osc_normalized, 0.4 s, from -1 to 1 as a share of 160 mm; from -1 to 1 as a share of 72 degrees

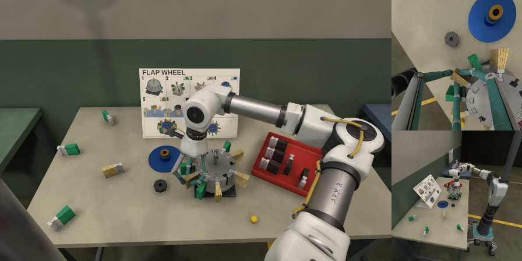R 449 -89 88, -7 13 -99, 48 -87 -15, 19, tips 0 -16 200, 14 7 200, -13 8 200. Base. Camera -2 -86 752, 72 -4 -69, -5 -100 1

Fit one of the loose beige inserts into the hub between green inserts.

[0.000, 0.000, 0.000, 0.000, 0.000, 0.000, 0.71, 0.000, -0.035, 0.001, 0.027, 0.016, 0.000, -0.027, 0.017, -0.001, 0.000, 0.000, 0.000]
